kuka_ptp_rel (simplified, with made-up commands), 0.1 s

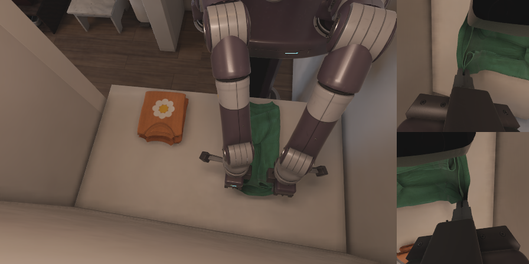R joints -15 40 36 62 -5 33 -72, 559 -70 128, 17 0 -98, 98 0 17, 3. L joints -15 56 0 86 -6 28 -70, 560 66 131, 17 0 -98, -98 0 -17, 4. Torso joints 772. Base. Camera 677 -88 916, -32 -14 -94, -15 98 -9

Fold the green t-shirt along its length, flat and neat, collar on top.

R: PTP_REL {A1 -0.05, A2 -0.64, A3 0.19, A4 0.52, A5 -0.03, A6 -0.07, A7 0.08}
R: GRIP(4.4)
L: PTP_REL {A1 -0.07, A2 -0.76, A3 0.10, A4 0.72, A5 -0.04, A6 -0.06, A7 0.12}
L: GRIP(4.7)
